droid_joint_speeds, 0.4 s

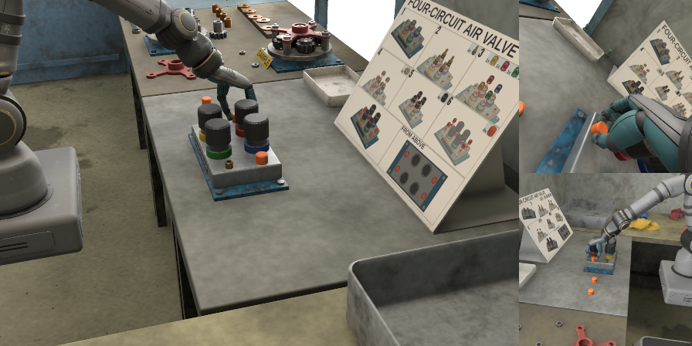R joints -16 12 0 116 -41 24 60, 506 94 55, 1 0 -100, 98 -17 1, 14, tips 13 26 104, 20 53 105, 5 53 105. Torso joints 509. Base. Camera 253 -1029 562, 22 84 -49, 96 -27 -2

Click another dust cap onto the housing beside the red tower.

[0.05, -0.04, 0.04, -0.01, 0.10, 0.01, -0.15, 0.83, -0.004, -0.038, 0.010, 0.003, 0.016, 0.004, 0.000, 0.014, 0.004, 0.000, 0.000, 0.000, 0.000]
